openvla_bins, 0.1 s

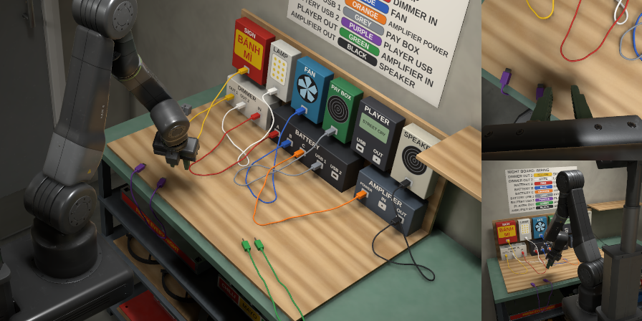R -163 8 1977, 3 46 89, 97 19 -13, 28. Base. Camera 1357, 7 -78 -63

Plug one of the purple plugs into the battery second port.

118 128 130 128 125 126 65 128 128 128
